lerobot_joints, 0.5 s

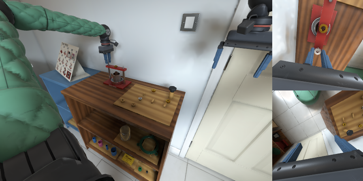R joints 114 24 -86 104 -65 98 -97, 639 62 1110, 0 0 -100, 0 100 0, 110. L joints -2 119 -12 90 120 -78 97, 610 809 980, 0 0 -100, -97 -23 0, 23. Torso joints 480. Camera 126 66 1260, 62 57 -54, 68 -74 0
{"right_j1.pos": 114.3, "right_j2.pos": 23.9, "right_j3.pos": -85.9, "right_j4.pos": 104.1, "right_j5.pos": -65.2, "right_j6.pos": 97.5, "right_j7.pos": -97.3, "right_grip.pos": 100, "left_j1.pos": -2.2, "left_j2.pos": 119.0, "left_j3.pos": -11.6, "left_j4.pos": 89.5, "left_j5.pos": 119.6, "left_j6.pos": -77.5, "left_j7.pos": 97.4, "left_grip.pos": 21, "t1.pos": 479.7}

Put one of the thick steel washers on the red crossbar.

{"right_j1.pos": 114.3, "right_j2.pos": 23.9, "right_j3.pos": -85.9, "right_j4.pos": 104.1, "right_j5.pos": -65.2, "right_j6.pos": 97.5, "right_j7.pos": -97.3, "right_grip.pos": 100, "left_j1.pos": -2.3, "left_j2.pos": 118.4, "left_j3.pos": -12.0, "left_j4.pos": 90.0, "left_j5.pos": 119.0, "left_j6.pos": -76.7, "left_j7.pos": 97.7, "left_grip.pos": 18, "t1.pos": 479.7}
